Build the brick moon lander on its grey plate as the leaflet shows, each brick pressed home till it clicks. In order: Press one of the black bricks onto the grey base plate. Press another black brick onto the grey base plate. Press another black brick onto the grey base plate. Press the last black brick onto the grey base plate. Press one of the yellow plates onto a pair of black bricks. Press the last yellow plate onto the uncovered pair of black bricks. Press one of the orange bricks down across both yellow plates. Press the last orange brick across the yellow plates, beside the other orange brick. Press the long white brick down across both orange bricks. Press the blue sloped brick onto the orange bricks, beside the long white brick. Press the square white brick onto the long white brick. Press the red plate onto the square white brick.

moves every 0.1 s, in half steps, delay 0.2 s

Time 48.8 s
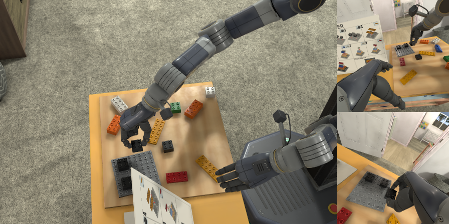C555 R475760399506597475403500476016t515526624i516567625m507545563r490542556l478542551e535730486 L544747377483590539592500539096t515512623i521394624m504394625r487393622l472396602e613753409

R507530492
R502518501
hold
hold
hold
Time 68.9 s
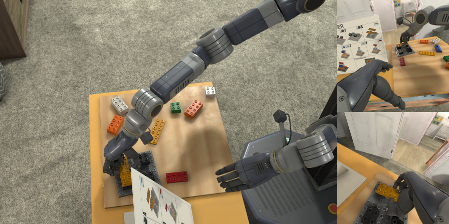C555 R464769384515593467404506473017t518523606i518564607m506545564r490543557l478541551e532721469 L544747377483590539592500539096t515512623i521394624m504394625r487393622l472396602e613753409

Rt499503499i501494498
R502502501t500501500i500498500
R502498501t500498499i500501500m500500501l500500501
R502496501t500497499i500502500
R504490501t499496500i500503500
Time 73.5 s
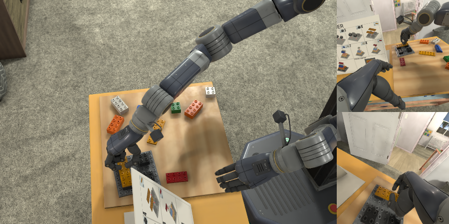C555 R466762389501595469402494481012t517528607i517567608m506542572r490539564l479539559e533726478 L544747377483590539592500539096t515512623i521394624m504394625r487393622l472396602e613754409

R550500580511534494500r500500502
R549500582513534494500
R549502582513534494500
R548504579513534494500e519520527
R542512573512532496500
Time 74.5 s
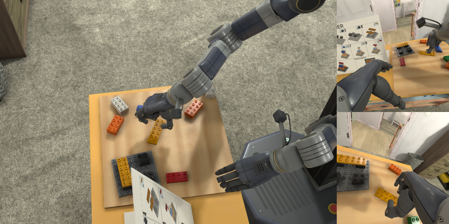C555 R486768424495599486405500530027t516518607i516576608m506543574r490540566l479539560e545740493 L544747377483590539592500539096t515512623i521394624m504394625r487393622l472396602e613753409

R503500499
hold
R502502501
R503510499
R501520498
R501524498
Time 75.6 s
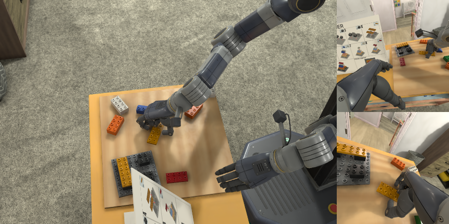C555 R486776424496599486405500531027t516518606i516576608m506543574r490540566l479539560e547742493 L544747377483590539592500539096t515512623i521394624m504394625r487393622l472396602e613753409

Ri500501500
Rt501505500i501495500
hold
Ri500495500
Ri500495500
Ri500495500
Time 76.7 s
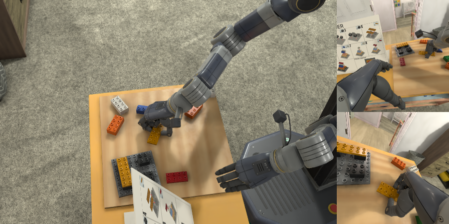C555 R486776424496599486405500531019t517520606i517565608m506543574r490540566l479539560e547741493 L544747377483590539592500539096t515512623i521394624m504394625r487393622l472396602e613753409

R502494501i501494497m500500497l501500497
R501478503t501508498i502491497m500500497r500500497l501500497
R499460491500496500500m500500497r500500497
R495448474500488500500m500500497r500500497l500500498
R493450454498480499500i501491496m500500497r499500497l500500498
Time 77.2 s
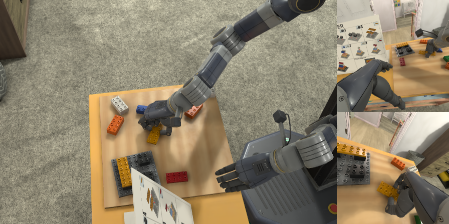C555 R486773424496599486405501530016t518524607i518566608m506543570r491540562l480539556e545740492 L544747377483590539592500539096t515512623i521394624m504394625r487393622l472396602e613753409

R488462437499472497500
R486472428498466495500m500500497r500501497l500501498
R485478425497464497500e468462468
R485480425497466497500
R487482426497466497500t499508496m500501498r499501499l500501499
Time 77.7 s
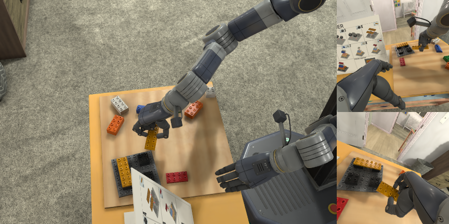C555 R483763408503599485400504506016t518524607i518566608m506543566r490540558l479540553e536731484 L544747377483590539592500539096t515512623i521394624m504394625r487393622l472396602e613753409

R487492430497468497500
R488506439497472497500
R493520458496480499500m500501499r500502499l500501499
R498530482
R501528498
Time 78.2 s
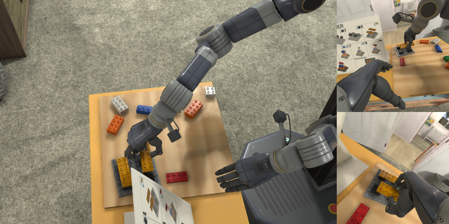C555 R479762389511598485403507475016t518525607i518566608m506545563r490542556l478541551e533724474 L544747377483590539592500539096t515512623i521394624m504394625r487393622l472396602e613753409

R501514503500500500500
hold
hold
R504500501498498499500
R504502501497496497500
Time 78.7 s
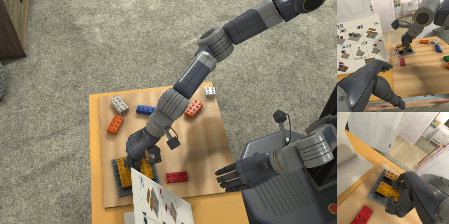C555 R479766388511598485404507475016t518525607i518566608m506545563r490543556l478542551e534725474 L544747377483590539592500539096t515512623i521394624m504394625r487393622l472396602e613753409

R503506503
R501508503
R502510501
R502508501
R504508501
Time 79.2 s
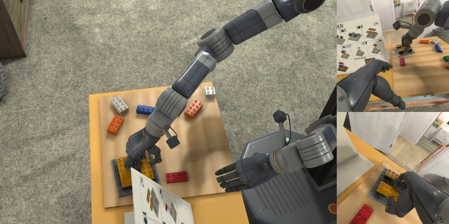C555 R479768389513598484404508473016t518525607i518566608m506545563r490543556l478542551e534726474 L544747377483590539592500539096t515512623i521394624m504394625r487393622l472396602e613753409

R504508501
R502510501
hold
R502508501
hold
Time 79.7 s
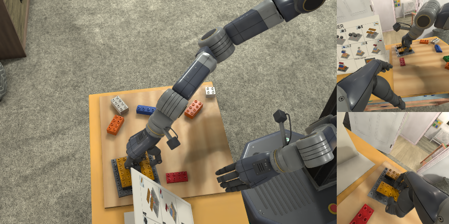C555 R479769389513598484404508473016t518525607i518567608m506545563r490543556l478542551e534727474 L544747377483590539592500539096t515512623i521394624m504394625r487393622l472396602e613753409

Rt500506498i501493498
R502502501t500502499i500497499
R502498501t500499500i500501500
R502494501t500497500i500502500
R504488501t500496500i500504500
R504480501t499496500i499504500e491488501
R501476503502500501500t500505500i500495500m500498512r500497510l501497509
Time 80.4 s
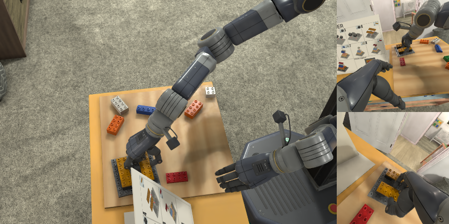C555 R479768388513598484404508473020t518522607i517569608m506545563r490543556l478542551e534727474 L544747377483590539592500539096t515512623i521394624m504394625r487393622l472396602e613753409

R499486502505500504500t500505500i500495500
R500498500509500506500i501495500
Rt500503500
hold
Rt500503500
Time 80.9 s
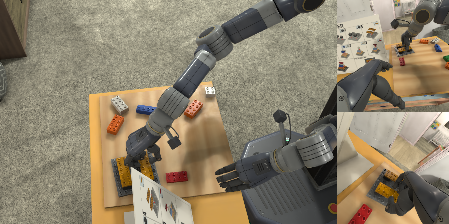C555 R479765389510599488404507473012t517527607i518565608m506543574r490540566l479539560e533724473 L544747377483590539592500539096t515512623i521394624m504394625r487393622l472396602e613753409

Rt500503500i500495500
Rt500503500
Rt500503500i500495500
Rt500503500i501495500
Rt500503500i501495500
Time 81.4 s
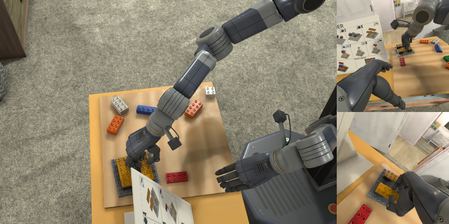C555 R479765389510599488404507473005t517531607i518560608m506543574r490540566l479539560e533724473 L544747377483590539592500539096t515512623i521394624m504394625r487393622l472396602e613753409

Rt500503500i500495500
Rt500503500i500495500
Rt500503499i500495499
Rt500503499
Rt500503500
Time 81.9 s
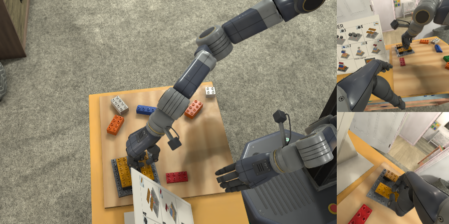C555 R479765389510599488404507473000t517536607i519553608m506543574r490540566l479539560e533724473 L544747377483590539592500539096t515512623i521394624m504394625r487393622l472396602e613753409

R502502501t500503500i500499500
R502510501t500504500
R502516501t500505500
R502522501t501502498i501497498m500500499
R504534501t501505497i501495498m500500498r500501498l500500498
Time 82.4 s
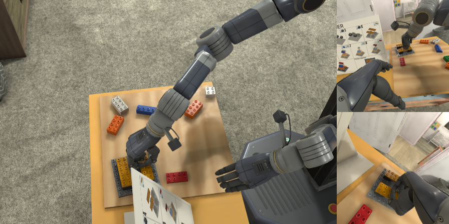C555 R479766389510599488404506473000t517540607i519551607m506543574r490540566l479539560e533725473 L544747377483590539592500539096t515512623i521394624m504394625r487393622l472396602e613753409

R504544501t501512493i502489494m500500497r500500497
R506544502502500501500t502518489i503484490m500500497r500500497l501500497
R507542503502502505500t502519489i503484490m500500497r500500497
R507542503501502509500m500500497r500500497l501501497
R507542503500500515500m500500497r500500497
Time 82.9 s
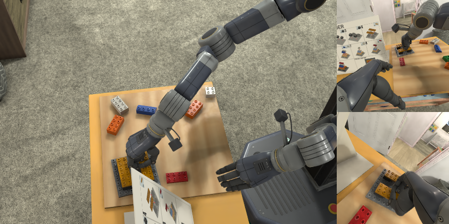C555 R478768389505599485404501474000t518540604i520550605m506543570r490540562l479539557e534726474 L545747378483590539592500539096t515512623i521394624m504394625r487393622l472396602e613753409

R506540502501500513500m500500497r500500497l500500498
R506540502m500500497r500501497l500500498
Rm500500497l500500498
Rm500500497r500501498l500501498
Rm500501498
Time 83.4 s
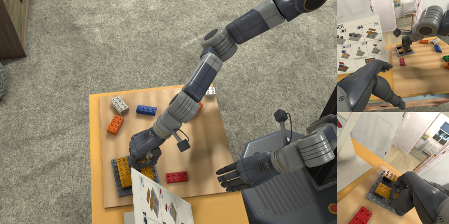C555 R478768389496598483404491473000t518540604i520550605m507543566r490541558l479540553e536730477 L545747378483590539592500539096t515512623i521394624m504394625r487393622l472396602e613753409

R504528501t502516492i503486492m500501500
R504506501t501507497i501496498m500500504r500499502l501499503
R504486501t500496501i499507501m500500505r500499506l500499504e493490501
R504470501t499491502i498511502m500500509l500499507e488486502
R504460501i498510502e490486503
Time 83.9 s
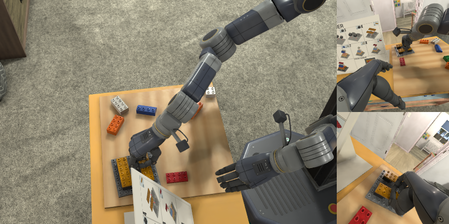C555 R478767389498599485404494474000t518540605i520552606m507544567r490540560l479540554e535729476 L544748377484590539592500539096t515512623i521394624m504394625r487393622l472396602e613753409

R506464502r500500502
R502474501r500500502
Rr500500502
Rr500500502
hold
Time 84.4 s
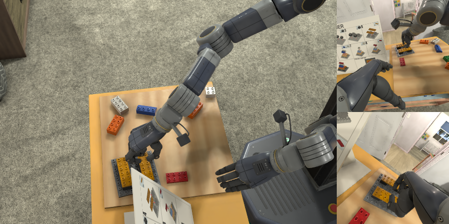C555 R478760389497599485404493474006t517532607i518562608m507544574r490540565l479539559e533726477 L544747377483590539592500539096t515512623i521394624m504394625r487393622l472396602e613753409

hold
Rt500499501i499502502
Rt501492509i498510511
Rt501479516i497526517
Rt501465515i498534513
Rt499468507i500528504
Rt498479500i500515498
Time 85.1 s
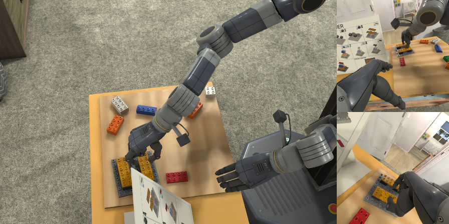C555 R478760389497599485404493474032t518517620i515582624m507544574r490540566l479539559e533726477 L544747377483590539592500539096t515512623i521394624m504394625r487393622l472396602e613753409

Rt497490498i500507498
Ri500503499
hold
hold
hold
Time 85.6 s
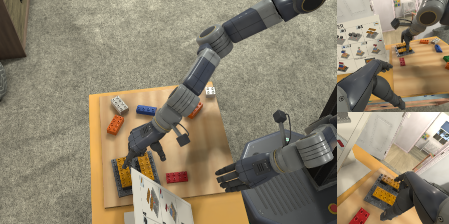C555 R478760389497599485404493474072t515488623i515605624m507544574r490540566l479539559e533726477 L544747377483590539592500539096t515512623i521394624m504394625r487393622l472396602e613753409

hold
R498494510497504501500t500514502i500492502
R491490522494508500500t500517502i500489502
R481492538492514499500t500515501i500488501
R474494550490520498500t500511500i500489500
R470494559486524499500t500511500i500490500
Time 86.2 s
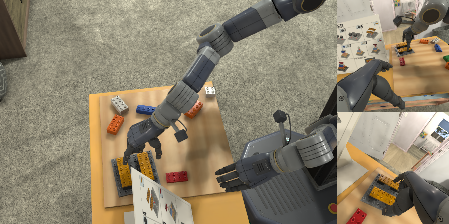C555 R476759393496598481402492480051t515503625i515594626m507544574r490540566l479539559e534728480 L544747377483590539592500539096t515512623i521394624m504394625r487393622l472396602e613753409

R467494567484528498500t500506500i500489500e510516539
R464496569484528498500t500504500i500491500e510514539
R464496569484528498500t500503500i500496500e513516533
R464496569484528498500i500498500e514514529
R464496569486528499500t500499500i500498500
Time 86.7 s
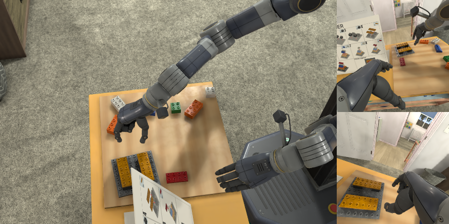C555 R466758411492594468400494507033t515514625i515579626m507544574r490540566l479539559e538733490 L544747377483590539592500539096t515512623i521394624m504394625r487393622l472396602e613754409

R464496569486530499500t500503499i500493499m500500499r500500499l500500499
R467500567484528498500t500500499i500499500m500499500r499500500l501500500
R473510556486524499500t500501500i500502500
R478522545490518498500m500500501r500500501l500500501
R488528525496510500500
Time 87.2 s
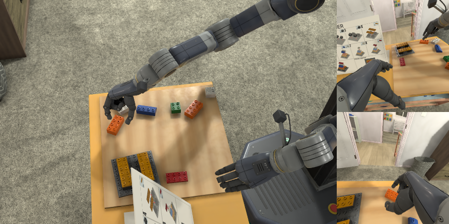C555 R455759430484589457406499534030t515515624i515577626m507543574r490540566l479539559e542737496 L544747377483590539592500539096t515512623i521394624m504394625r487393622l472396602e613753409

R497528507e505504504
R503518499500502500500
hold
hold
hold
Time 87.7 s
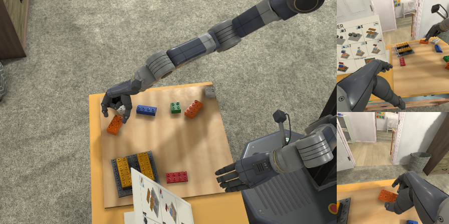C555 R454764432482588456407500538031t515516625i515578625m507544575r490540566l479539560e544738497 L544747377483590539592500539096t515512623i521394624m504394625r487393622l472396602e613753409

hold
hold
R503496499
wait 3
R502508501
R503518499
R503522499
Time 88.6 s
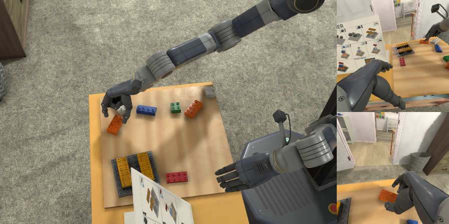C555 R454763432482588456407500538031t515516625i515578625m507544575r490540566l479539560e544738497 L544747377483590539592500539096t515512623i521394624m504394625r487393622l472396602e613753409

R503520499t500504500i500496500
R502516501m500500499l500500499
R502512501t501509499i501492499m500500497r500501498l500500498
Rt500502500i500498500m499500500r500501500l501500500
Rt500507499i500493499m500500499r500500499l501500499
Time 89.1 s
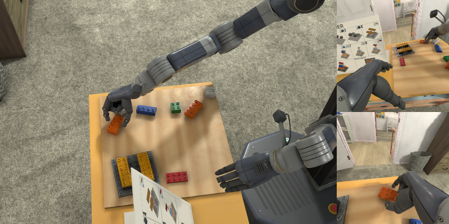C555 R454769432482588456407500538023t515520624i515573625m507544573r490540566l478539559e546740497 L544747377483590539592500539096t515512623i521394624m504394625r487393622l472396602e613753409

Rt499502500i499498500m500500502r500500501l500500501
Rt500503500i500496500m500500501
Rt500499500i500499500
Rt501506499i501494499m500500499r500500499l500500499
Rt501512497i501489497m500500497r500500497l501500497
Rt501514497i501488497
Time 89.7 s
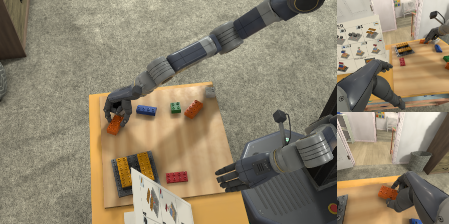C555 R454770432482588456407500538018t515524624i515569625m506543574r490541566l478539560e546740497 L544747377483590539592500539096t515512623i521394624m504394625r487393622l472396602e613753409

R503496499t501514497i502487497m500500497r500500497l501501497
R503482499i502487497m500500497r500500497
R504466495500502500500m500500497r500500497l500500498
R509458482500510500500m500500497r500500497l500500498
R518460466500522500500
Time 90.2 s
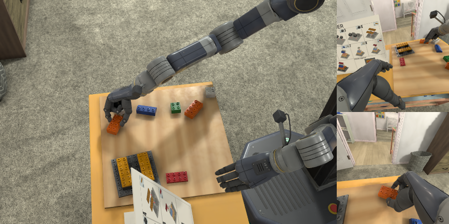C555 R454767431482588456407500538014t515527624i516568625m506544569r490541561l479540555e545739496 L544747377483590539592500539096t515512623i521394624m504394625r487393622l472396602e613753409

R526470452500530500500m500500497r500501497l500501498
R529480445500534500500e477482444
R529484443500536500500m500500497l500501498e477476435
R529484443500538500500m500501498r499501498e480472425
R529484443500538500500
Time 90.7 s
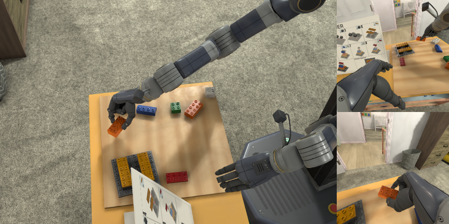C555 R460759419471588463422500562014t515527624i516568625m506544565r491541557l479541552e540735483 L544747377484590539592500539096t515512623i521394624m504394625r487393622l472396602e613753409

R529484443500536500500
R527484442500536500500
R527484442500536500500
R529484443500536500500
R529486443500536500500
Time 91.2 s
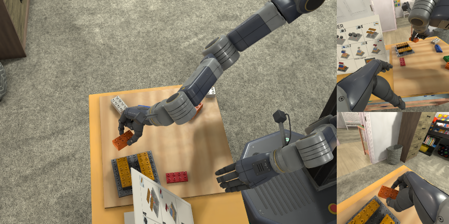C555 R467755403459588475448500586015t515527624i516568625m506545563r490542556l478541551e538725460 L544747377483590539592500539096t515512623i521394624m504394625r487393622l472396602e613753409

R524496449500532500500
R521510459501526498500
R513524477501516498500
R507532494500506500500
R502524505
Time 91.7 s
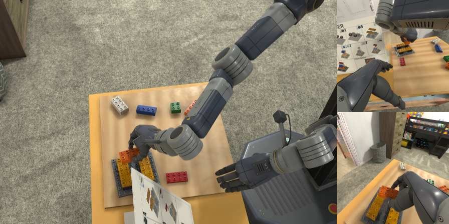C555 R472755391455588487472500596015t515527624i516568625m506545563r490542556l478541551e545709436 L544747377483590539592500539096t515512623i521394624m504394625r487393622l472396602e613753409

hold
hold
hold
R502498501
hold
